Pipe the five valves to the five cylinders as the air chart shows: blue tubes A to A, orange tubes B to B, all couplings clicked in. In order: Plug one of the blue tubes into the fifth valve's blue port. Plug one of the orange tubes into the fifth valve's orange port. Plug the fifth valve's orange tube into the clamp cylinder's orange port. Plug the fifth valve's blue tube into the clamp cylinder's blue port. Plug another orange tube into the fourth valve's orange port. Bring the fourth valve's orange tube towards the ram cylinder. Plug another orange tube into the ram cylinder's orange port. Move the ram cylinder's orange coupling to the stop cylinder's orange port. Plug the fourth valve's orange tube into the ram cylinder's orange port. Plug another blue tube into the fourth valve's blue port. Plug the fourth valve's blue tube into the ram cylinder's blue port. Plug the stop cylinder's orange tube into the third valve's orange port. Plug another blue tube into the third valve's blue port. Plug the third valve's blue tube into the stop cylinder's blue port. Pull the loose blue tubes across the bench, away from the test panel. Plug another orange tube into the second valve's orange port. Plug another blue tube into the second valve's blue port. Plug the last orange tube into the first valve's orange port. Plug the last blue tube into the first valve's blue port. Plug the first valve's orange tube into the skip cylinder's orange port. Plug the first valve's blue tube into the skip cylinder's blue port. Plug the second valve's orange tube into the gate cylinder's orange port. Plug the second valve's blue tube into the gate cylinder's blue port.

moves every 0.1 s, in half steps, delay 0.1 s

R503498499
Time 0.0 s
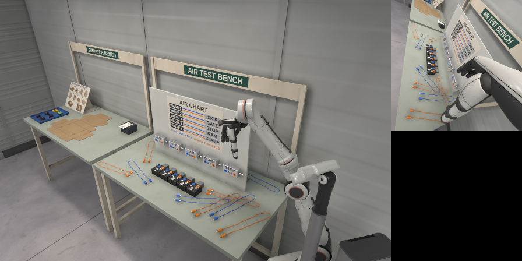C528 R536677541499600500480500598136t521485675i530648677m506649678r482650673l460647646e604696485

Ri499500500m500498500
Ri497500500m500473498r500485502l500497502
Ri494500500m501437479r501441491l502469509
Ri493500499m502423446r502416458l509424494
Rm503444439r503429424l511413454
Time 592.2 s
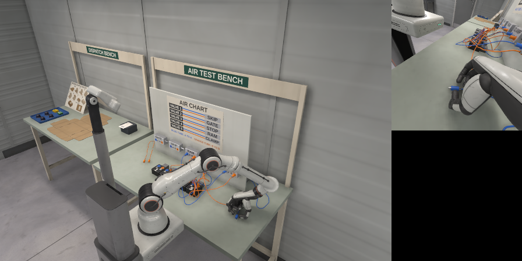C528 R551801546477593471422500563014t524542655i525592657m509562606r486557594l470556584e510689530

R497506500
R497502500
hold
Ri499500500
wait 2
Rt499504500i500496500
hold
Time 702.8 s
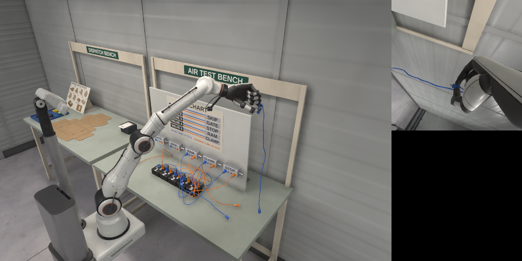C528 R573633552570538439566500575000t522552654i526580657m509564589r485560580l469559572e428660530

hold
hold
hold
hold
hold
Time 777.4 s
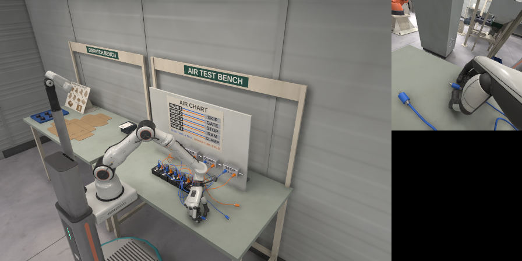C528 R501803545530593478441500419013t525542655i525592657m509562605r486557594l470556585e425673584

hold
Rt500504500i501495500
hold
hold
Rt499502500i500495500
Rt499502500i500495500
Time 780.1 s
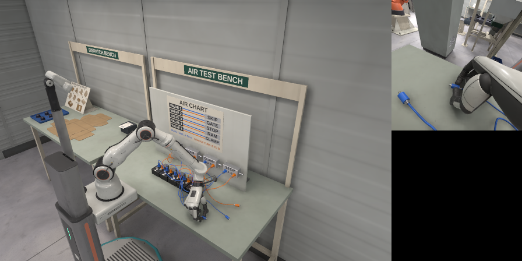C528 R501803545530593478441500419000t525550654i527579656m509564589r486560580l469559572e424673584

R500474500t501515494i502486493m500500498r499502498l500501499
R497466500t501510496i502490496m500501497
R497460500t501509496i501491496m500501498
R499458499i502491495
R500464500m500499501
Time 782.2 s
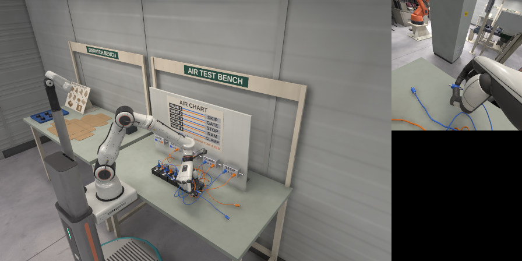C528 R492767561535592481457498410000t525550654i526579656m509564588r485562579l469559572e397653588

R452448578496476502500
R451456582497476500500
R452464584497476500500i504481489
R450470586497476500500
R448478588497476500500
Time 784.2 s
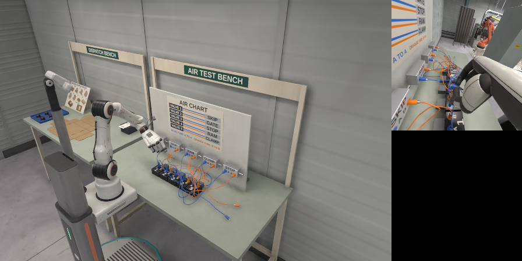C528 R437754660544590505548481414000t525551654i526578656m509564588r485562579l469559572e365646600

R462542584499472501500
R474550571499478501500
R488552553499484501500
R499546534501490501500
R505534518
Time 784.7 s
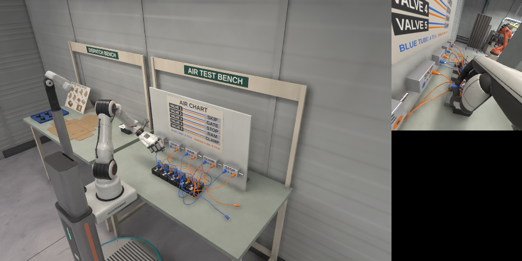C528 R430766679542590510564478426000t525551654i526578656m509564588r485562579l469559572e364651615

R505522507
R503512503501498501500
Rt503520490i503483491
Rt503515492i503487493m500501499l500501499
Rt502511495i500491496r500501498
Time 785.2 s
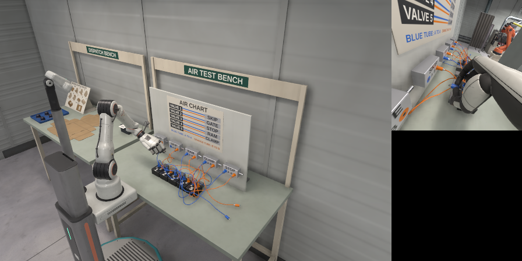C528 R431770681542590512565479427000t525550655i530578656m509564588r485562579l469559572e365653619

Rt502510495i496492496r500500499
Ri499492496
Rm500499501r500500501l501499501
R501500496
R502500494
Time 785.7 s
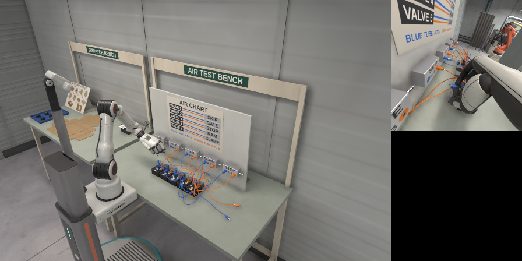C528 R431770681542590512565480427000t525550655i526579657m509565588r485562578l468560571e365652619

hold
hold
hold
R509498508497500503500
R521498519496500504500
R533498532496500504500
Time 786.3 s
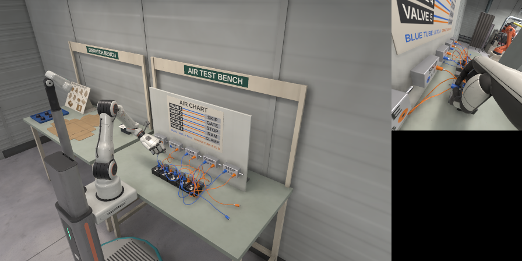C528 R431770681541590511565480427000t525550655i526579657m509564588r486562579l468560572e366653619

R539498540496498504500
R536498538
R529498528t502512494i502489495
R518498519500500500500t502515492i502487493
R513498512t502514493i502488494
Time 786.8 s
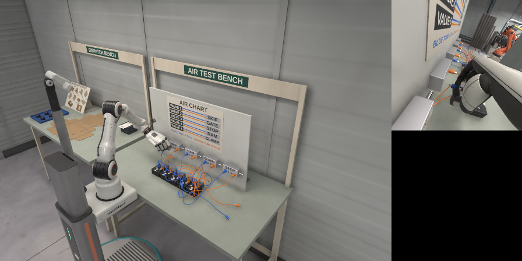C528 R440770691538592508566479428000t525550655i526579657m509564588r486562579l468560572e370657626

R509498508t502510495i502492496
R506498505
R504498504
R504498504
R507498507t502512494i501489494
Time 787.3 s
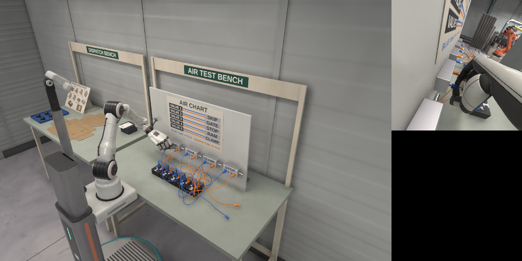C528 R442770693538592508566479428000t525551654i527579657m509564588r486562579l468560572e371659628

R509498505t503514493i502487493
Rt504516492i503485492
R506498502t504518491i503484491
Rt504520489i503482489
Rt504521489i503481489
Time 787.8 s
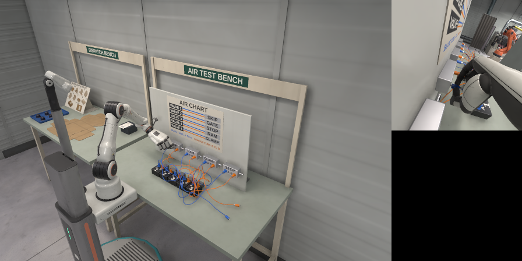C528 R443770694538592508566479428000t524551654i527579657m509564588r486562579l468560572e371659629

hold
R507498504
R509498508
R510498509
R512498513
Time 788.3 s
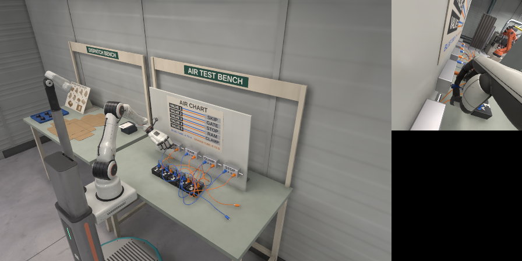C528 R443770694538592508566479428000t524551654i528578656m509564588r486562579l468560572e372659629

R514498515
R514500515t505520490i502480488
R511500512
R509500511
hold
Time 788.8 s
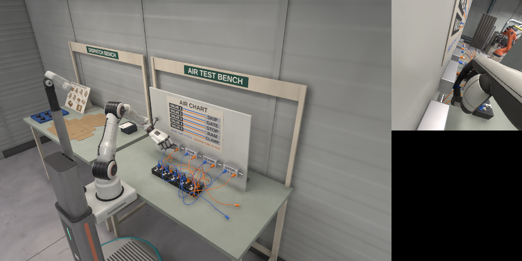C528 R444770696538592508566479428000t522551654i526578656m509564588r486562579l468560572e372660630

R509502508
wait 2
R507502507t503510496i502490495
R506500502t499500500i500499500
R504500501t500499500i500501500
R503500500t500498500i500501500
Rt501498500i500502500
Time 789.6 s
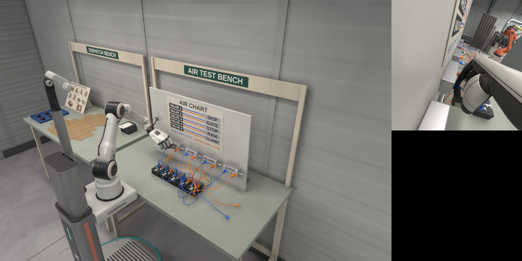C528 R444770696538592509566479428000t520550654i526579657m509564588r486562579l468560572e372660630

Rt501497500i500502500
R500494497t502491502i499511500m500499506r500498505l501498505
R497486497t502491500i498513499m500497510
R494474500t502495500i498508500m500497511r500497509l501497508
R494466500t502500499i500502500m499500509r500500506l500499505
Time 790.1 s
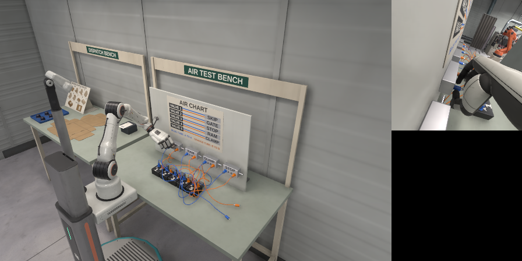C528 R445769697538592508566479428013t522542655i525590656m509562594r486560583l469558576e372660630

R490456496m499501507r500501505l500500504
R484452491t501501500i500499500r500500503l501500502
R478456483l501500502
R474462475m500500501r500499502l501500502
R479472476r500499502l500500502
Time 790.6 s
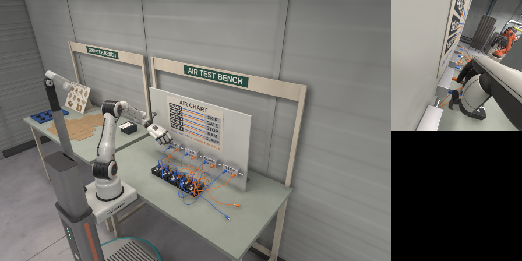C528 R441758695538592509566479428014t524541654i524592657m508562604r486559591l469556582e369656624

R486482482
R492492491r500499502l501499501
Rl501499501
Rr500499501
hold
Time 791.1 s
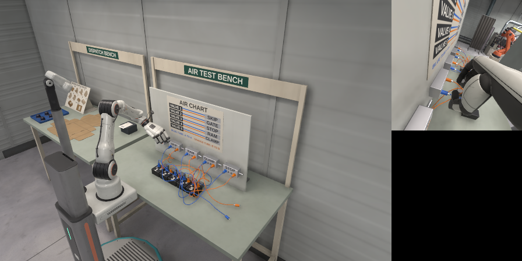C528 R437754692538592509566479428014t524542654i524592657m509561605r486558593l470556584e367653619

R501496496
R505480491
R513466482501502501500
R532464461504504501500
R550474440504506501500
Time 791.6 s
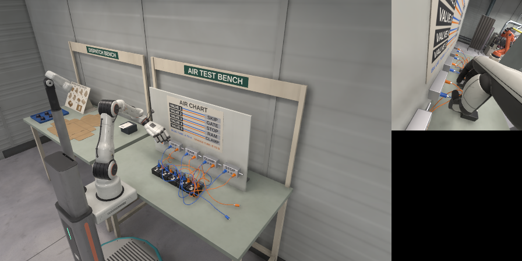C528 R438750690538592508566480428014t524542654i524592657m509561605r486557594l470555585e367652617

R564486425504508501500
R566496420504510501500
R567502418503510500500
R570504415503508500500
R569504417503508500500
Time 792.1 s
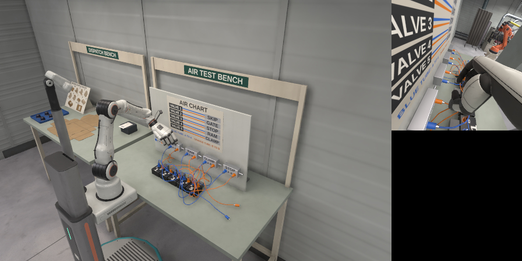C528 R455748672537593510561484422014t524542654i524592657m509561605r486557594l470555585e370648605

R570502415503508500500
R570500418503508500500
R570500418501510499500
R568500418501510499500
R570500418503508500500
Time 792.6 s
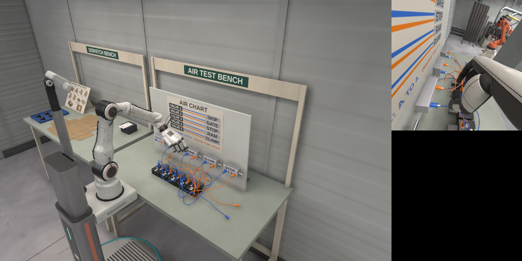C528 R474749650536593510556487418014t524542654i524592657m509561605r486557594l470555585e372646597

R569500420503506500500
R569502420501508499500
R568504418501508499500
R570506418501508499500
R569508420501508499500
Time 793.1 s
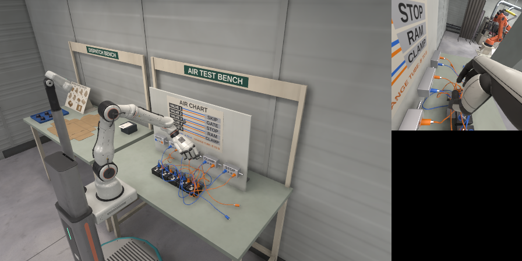C528 R491749630536593511551490415014t524542654i524592657m509561605r486557594l470555585e376646593

R569510420501508499500
R570512418501508499500
R568516421501508499500
R566522422501508499500
R568528421503508500500
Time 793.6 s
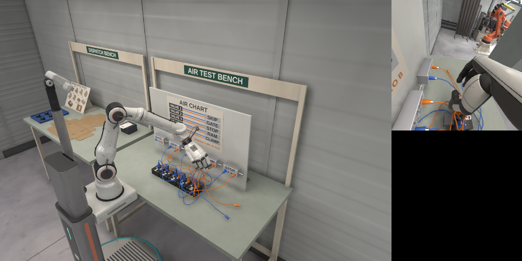C528 R512753606535593511545494411014t524542654i524592657m509561605r486557594l470555585e386649592

R566534422504508498500
R565540424503508497500
R561546428501508499500
R560554430501508499500
R556560434501508499500
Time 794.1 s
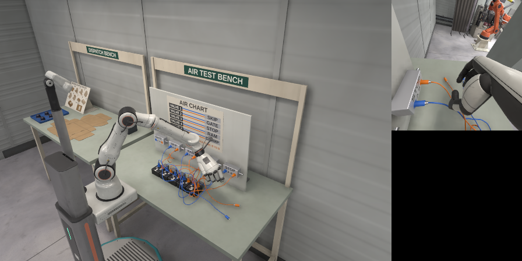C528 R530763585535593512539497408014t524542654i524592657m509561605r486557594l470555585e402655589

R553568437501508499500
R549574445501508499500
R542578449501506499500
R533576460501504499500
R523566475500504497500
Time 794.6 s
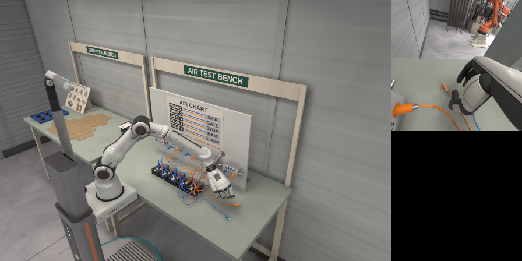C528 R543780571534593512534500406014t524542654i524592657m509561605r486557594l470555585e420668585

R510554485
R505538494
R501524499
R499512501
hold
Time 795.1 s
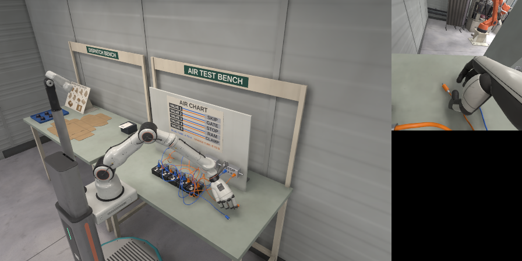C528 R548795565535593512532500405014t524542654i524592657m509561605r486557594l470555585e427676584

R497498500
hold
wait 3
R496498502
R495496503
hold
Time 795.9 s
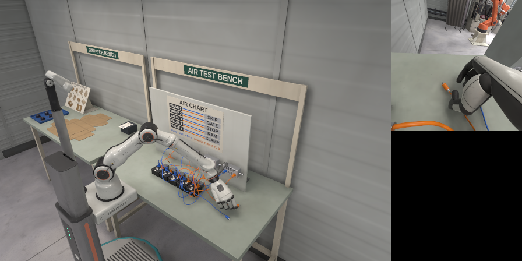C528 R547796565535593511532499405014t524542654i524592657m509561605r486557594l470555585e427677584

hold
hold
R513500506501506499500
R528504514501512499500
R532510518500512500500
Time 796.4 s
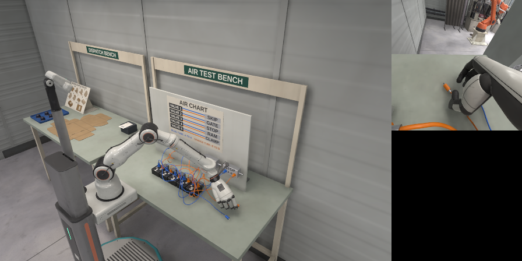C528 R549796566536593511530500405014t524542654i524592657m509561605r486557594l470555585e428677584

R525516514500508500500
R516520509500504500500
R509522505500502500500
R503518503
R500512500
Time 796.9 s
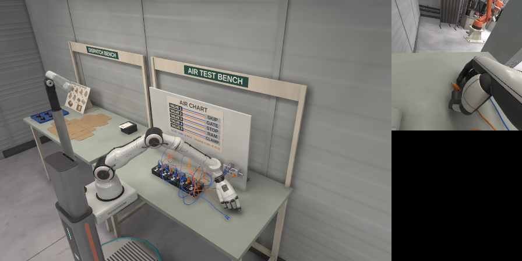C528 R555802569536593509523500403014t524542654i524592657m509561605r486557594l470555585e434686587

R497504500
R497502500
hold
R497502500
hold
Rt500500501i500499501
Rt500502501i500498501
Rt500504500i501495500
Rt500504500
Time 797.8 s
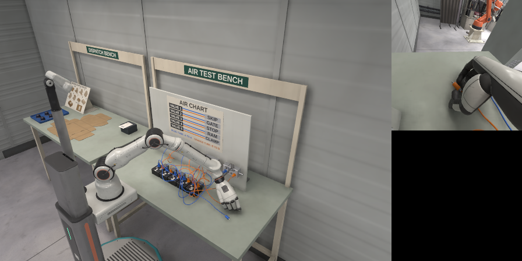C528 R555803569536593509523500403012t525543655i525591657m509561605r486557594l470555585e435687587

Ri500495500
Rt499502500i500496500
R496502499t499502500i500496500
Rt499503500i500495500
Rt499503500
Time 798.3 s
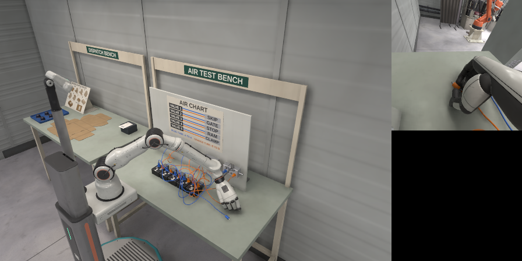C528 R555803569536593509523500403004t525547654i525584656m509561605r486557594l470555585e435687587

Rt500499500i499500500
Rt500502499i500497498m500500499r500500498l500500498
Rt501506497i501494496m500500496r500500496l501500496
Rt501509496i502491495m500500495r500500496l501501496
Rm500500495r500500496l501501496
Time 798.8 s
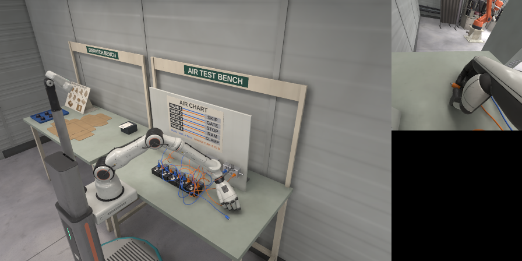C528 R555803569536593509523500403001t525549653i526582655m509561603r486557592l470555583e435687587

Rt501509497i502492497m500500495r500500496l501501496
Rt501509498i501492497m500500496r500501496
Rm500500496r500501496l500501497
Rt501509497i501491496m500500496r500501496l500501497
Rm500500496r500501496l500501497
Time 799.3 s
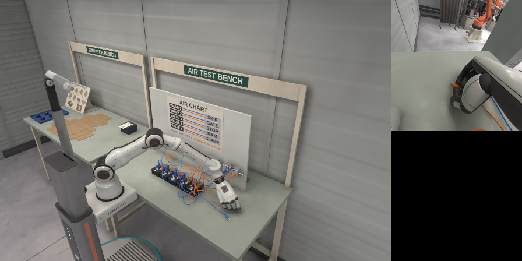C528 R555803569536593509523500403000t525551653i526581655m509561595r486558585l470557576e435687587

Rt501509497m500501496r500501496l500501497
hold
Rm500502498r499502498l500501498
hold
hold
R497494500t502515494i503486493r500501500
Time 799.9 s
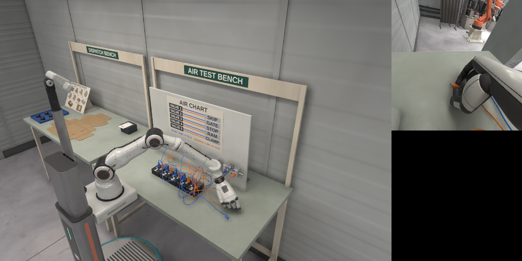C528 R555803569536593509523500403000t525551653i526580655m509564590r486560580l469559572e435687587

R497488500t503519491i504482490
R499478499t503518492i503483491m500500499r500501499
R497470500t503513495i503486494m500501498r499502498l500501499
R497460500t502508497i502491496
R497454500
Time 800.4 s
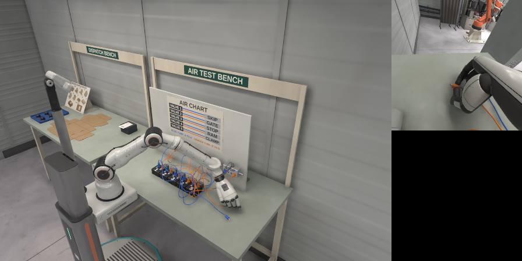C528 R555799569536593509523500403000t524552653i526580657m509564588r486561579l469560572e434685587

R497458500t502508497
R499468499m500500501l501500501
R499480499
R497490500
R497494500
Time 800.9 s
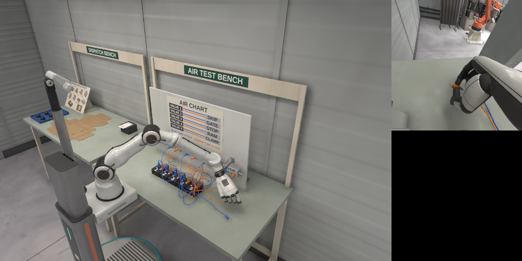C528 R555791569536593509523500403000t524551654i526580657m509565589r485562579l469560572e431681587

hold
Rr500499500
hold
R497494500
R490478502
R482458505
R467438510500496500500t503510496i501490494
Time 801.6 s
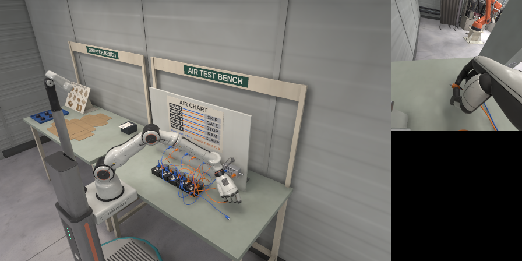C528 R555790569536593509523500403000t524551654i526580657m509565589r485561579l469560572e430680587

R451428513500494500500
R437422516500494500500
R429422523499494501500t503512495i502488494
R425428527500492503500t503514494i503486492
R421430531500492503500t503516493i503485491
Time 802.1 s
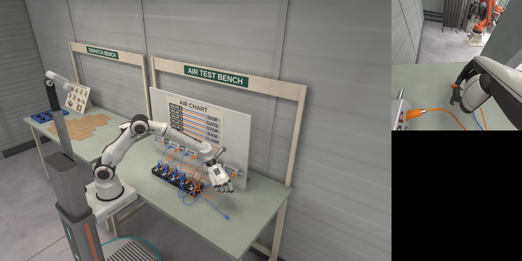C528 R543772572537592510527500404000t524551654i526580656m509565589r485561579l469560572e414664587

R417434533500492503500t504518492i504483490
R416440537500492503500t504520490i504481488
R413444540500492503500
R413448543500492503500t505521489i498479487r500501500
R413454546502492504500i502480488
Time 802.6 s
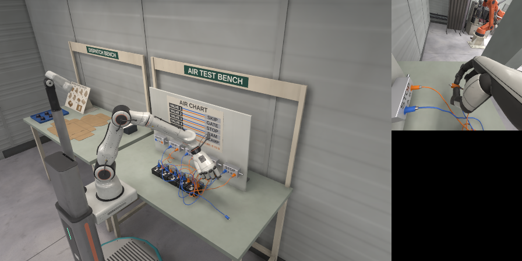C528 R520754583536592512534499406000t524552654i529579656m509565589r485561579l469560572e391650587

R414460549502490504500
R410464553500490503500
R410468556500490503500
R411476560500490506500
R414482560500492506500
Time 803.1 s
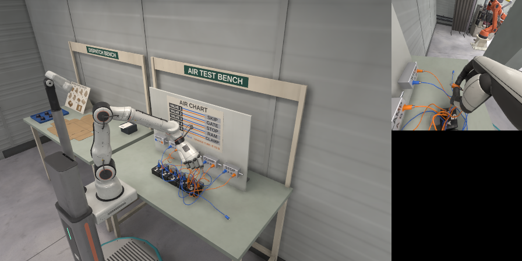C528 R496743597535593515542499409000t524552654i526579656m509565589r486562579l469560572e367644583

R413484565502492504500
R413488567502490504500
R417492566502490504500
R419496567502490504500
R418498571500490503500
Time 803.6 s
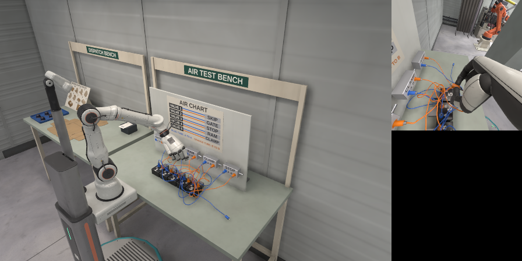C528 R473739614533593517548499413000t524552654i526579656m509565589r486562579l469560572e353644576

R422502573500490503500
R424506574502490504500
R424508574503490505500
R424510577500490506500
R425512578500490506500
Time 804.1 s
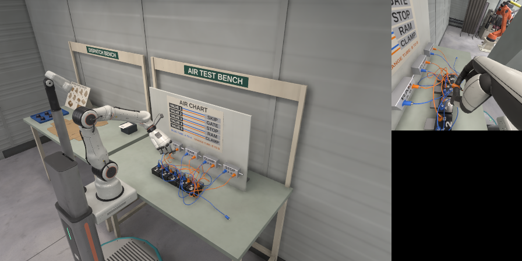C528 R451740634531593519555499417000t524552654i526579656m509565589r486562579l469560572e351644570

R427516582502488504500
R431518581502488504500
R434520583502490504500
R437522583502490504500
R438526587502488504500
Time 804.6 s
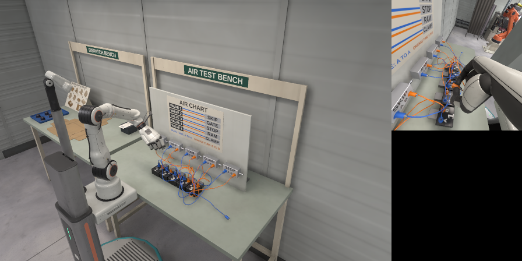C528 R432744655529593521562498422000t524552654i526579656m509565589r486562579l469560572e357643577

R443530585502488504500
R447536587502490504500
R453540586502490504500
R457548587503490503500
R465552581503490503500
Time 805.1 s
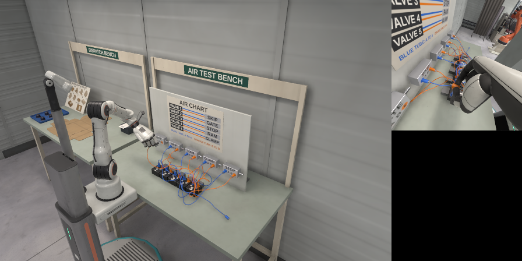C528 R416752679526594522568499427000t524552654i526579656m509565589r486562579l469560572e361645596

R477554568503490503500
R490554553
R498548536503496503500
R503536521
R505520510501498501500
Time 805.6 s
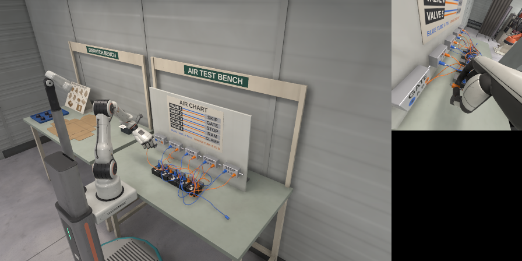C528 R411767696524594524572499431000t524552654i526579656m509565589r486562579l469560572e361651615

R503510505
Rt506519491i504482490
Rt505515494i503486493m500500499r500501498l500500499
R501500496t504510496i502490495m500500498
Rt503509496i502491495m500500499
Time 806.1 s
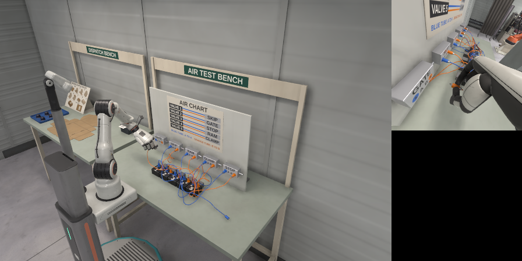C528 R411770698523594525573500432000t526552654i526580657m509565589r486562579l469560572e361652618

hold
Rm500500501r500499501l501500501
R501498496
R504500496
hold
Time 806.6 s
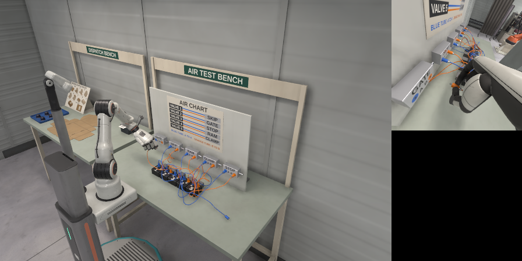C528 R412770698523594525573500432000t526552654i526580657m509565588r486561579l468560572e361652618

hold
R500498497
hold
R503498503499500501500
R512496513497498503500
R523498526495498506500
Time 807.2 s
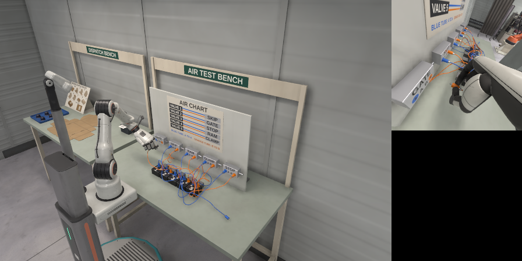C528 R412770699522594524573500432000t526552654i526580657m509565588r486561579l469560572e362652618

R533498538493498507500
R536498540495498506500t502510496i502489494m500499501l501499500
R530496535497498503500t502513495i502487493
R524496524t502515493i503485491
R518498516t502517492i503483490
